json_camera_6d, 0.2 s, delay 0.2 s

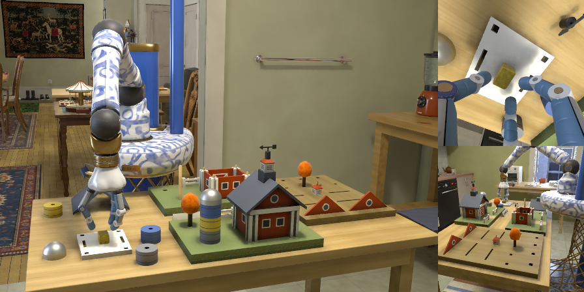R -278 193 1218, -2 98 21, 94 -6 35, 39, tips 0 -40 147, 18 10 147, -19 10 146. Base. Camera 488, 2 -98 -21
{"arm": {"position": [-0.278, 0.193, 1.218], "rotation": [-0.354, -0.200, 0.914, 0.935, -0.056, 0.350], "gripper": 0.039, "thumb": [0.000, -0.040, 0.147], "index": [0.018, 0.010, 0.147], "middle": [-0.019, 0.010, 0.146]}, "base": [0.000, 0.000, 0.000]}

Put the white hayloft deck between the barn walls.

{"arm": {"position": [-0.279, 0.203, 1.220], "rotation": [-0.350, -0.199, 0.915, 0.937, -0.054, 0.346], "gripper": 0.039, "thumb": [0.000, -0.040, 0.147], "index": [0.018, 0.010, 0.147], "middle": [-0.019, 0.010, 0.146]}, "base": [0.000, 0.000, 0.000]}
